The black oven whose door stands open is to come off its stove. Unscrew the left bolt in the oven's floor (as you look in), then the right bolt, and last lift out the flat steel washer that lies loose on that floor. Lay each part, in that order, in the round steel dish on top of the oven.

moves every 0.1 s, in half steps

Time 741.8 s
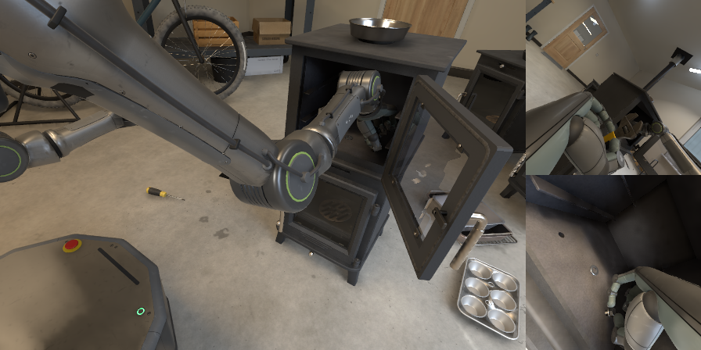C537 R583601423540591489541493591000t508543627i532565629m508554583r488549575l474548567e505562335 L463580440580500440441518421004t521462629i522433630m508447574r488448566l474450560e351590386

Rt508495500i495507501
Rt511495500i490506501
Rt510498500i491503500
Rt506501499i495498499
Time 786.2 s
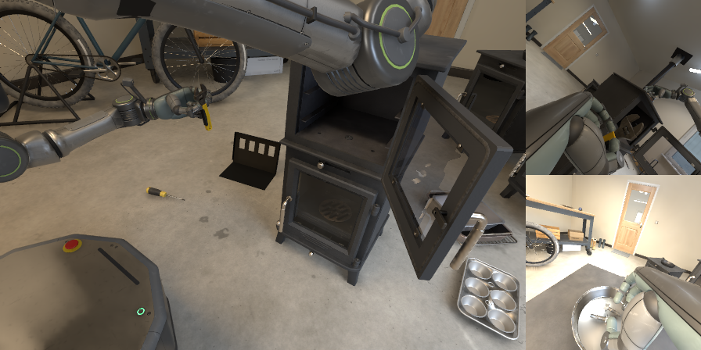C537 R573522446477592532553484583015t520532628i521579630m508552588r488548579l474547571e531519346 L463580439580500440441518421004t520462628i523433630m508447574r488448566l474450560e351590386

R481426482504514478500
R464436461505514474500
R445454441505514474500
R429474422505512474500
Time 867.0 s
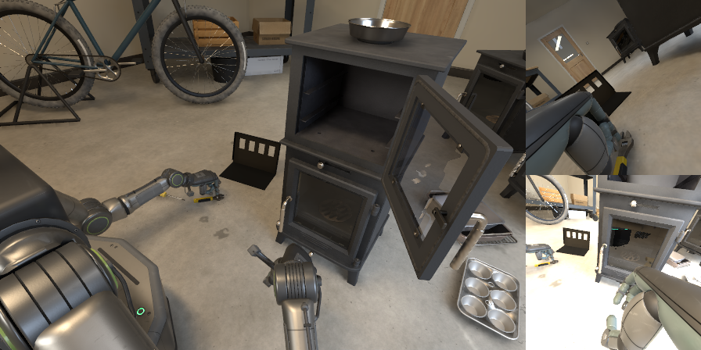C537 R513664365466590526560500580011t521535628i521576630m508552589r488548578l474546571e513639247 L452720513529593523427537443000t525448595i521443648m507448589r488452578l473454571e358677426

L500496500
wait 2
L501508503
L503516503
L503520503
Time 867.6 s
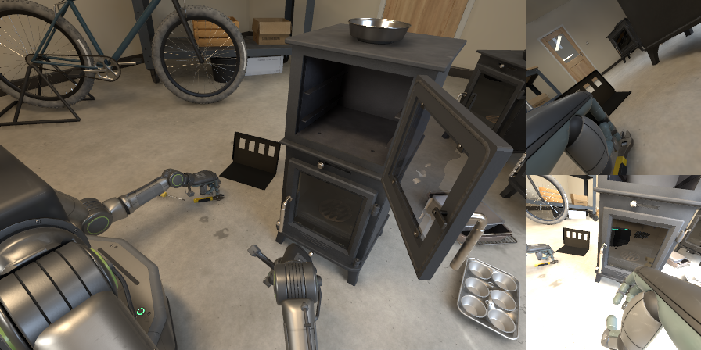C537 R513664365466591526560500580011t521535628i521576630m508552589r488548578l474546571e513639247 L452721513529593523427537443000t525448595i521443648m507448589r488452578l473454571e358677427

L502518501
L500514500
L500508500
L500504500
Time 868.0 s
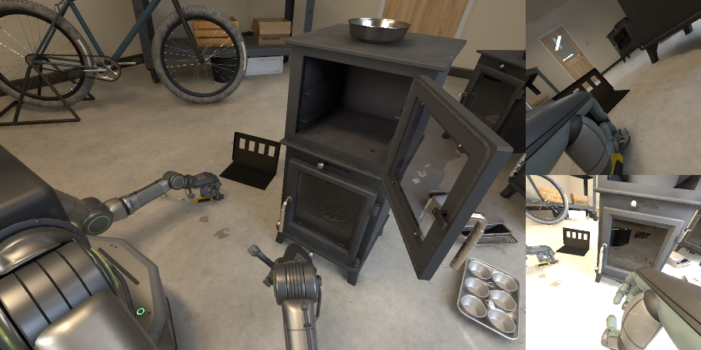C537 R513664365466591526560500580011t521535628i521576630m508552589r488548578l474546571e513639247 L452724513529593523427537443000t525448595i521443648m507448589r488452578l473454571e359677427

hold
L496500499
L493500497
L490500498
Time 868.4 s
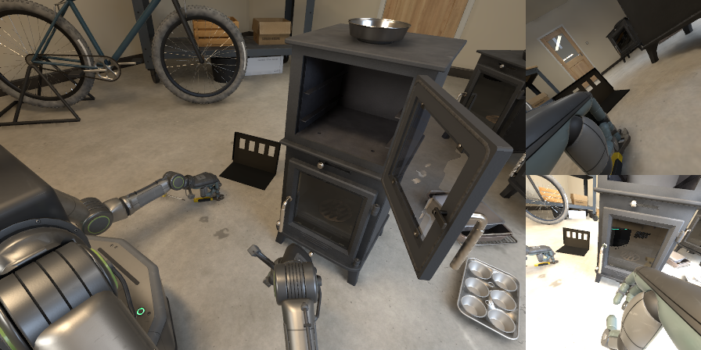C537 R513664365466590526560500580011t521535628i521576630m508552589r488548578l474546571e513639247 L452724513529593523427537443000t525448595i520443648m507448589r488452578l473454571e359677427

L488500498
hold
L494496498
L498490499
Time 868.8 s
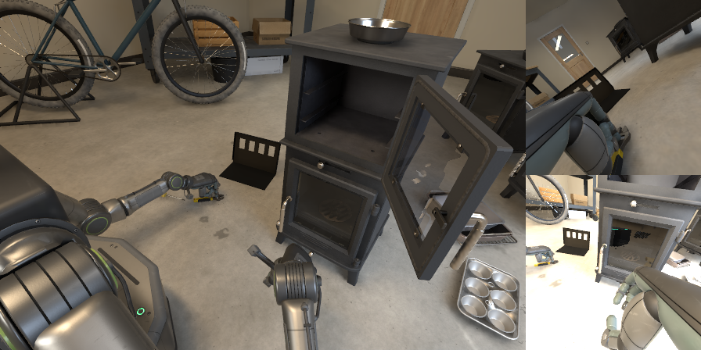C537 R513664365466590526560500580011t521535628i521576630m508552589r488548578l474546571e513639247 L451724513529593523427537443000t525448595i520443648m507448589r488452578l473454571e357678426

L500482500
L504476501i500501500
L507474503
Li500499500
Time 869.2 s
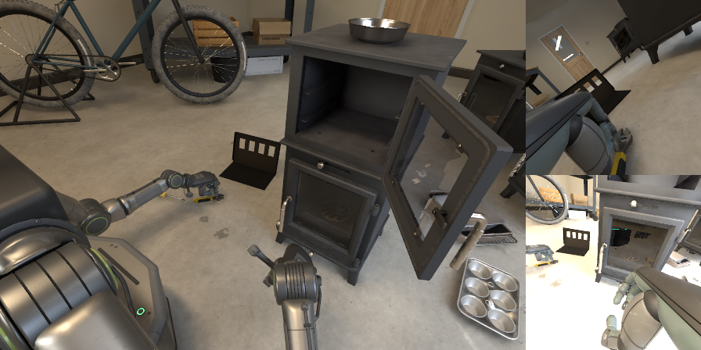C537 R513664365466590526560500580011t521535628i521576630m508552589r488548578l474546571e513639247 L451721513529593523427537443000t525448595i521444648m507448589r488452578l473454571e357678426

Li500499500
hold
L500496500
hold
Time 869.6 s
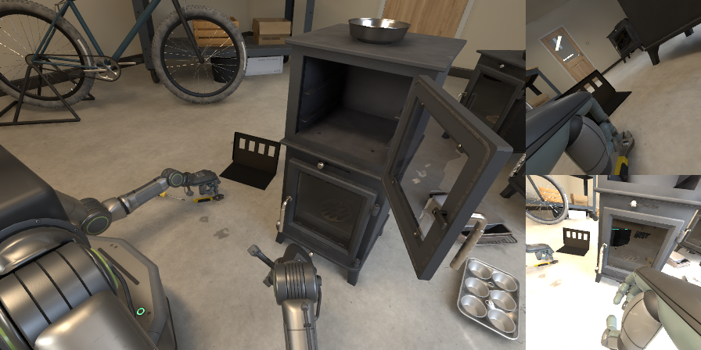C537 R513664365466590526560500580011t521535628i521576630m508552589r488548578l474546571e513639247 L452720513529593523427537443000t525448596i521446647m507448589r488452578l473454571e358677426

Li500498501
L503504499501498498500
L504512500
L507518498i499498501
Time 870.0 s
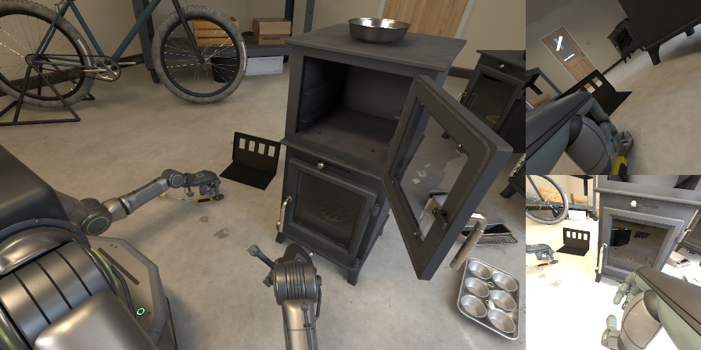C537 R513664365466591526560500580011t521535628i521576630m508552589r488548578l474546571e513639247 L452721513530593523428538442000t525448596i521444648m507448589r488452578l473454571e358677426

L504518500
L502514501
L500512500
hold
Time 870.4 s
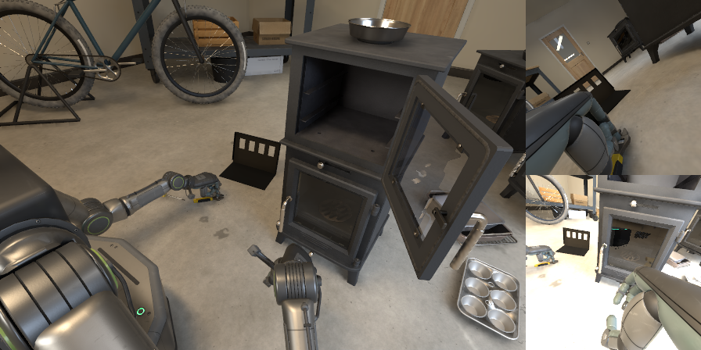C537 R513664365466591526560500580011t521535628i521576630m508552589r488548578l474546571e513639247 L452724513530592524428538442000t525448595i520443648m507448589r488452578l473454571e359677426

hold
L498500499i500502499
L494500498
L493500497i500501500
